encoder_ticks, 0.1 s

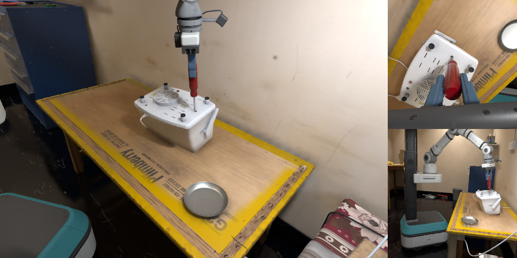R joints 59 45 81 6 48 -164, 415 -555 311, 12 -6 -99, -97 -20 -11, 25. Torso joints 368. Base. Camera -262 -711 528, 83 18 -52, 23 -97 4
2718,2557,2965,2114,2594,182,25,368,0,0,2048

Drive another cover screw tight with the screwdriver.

2718,2561,2956,2114,2601,182,0,368,0,0,2048
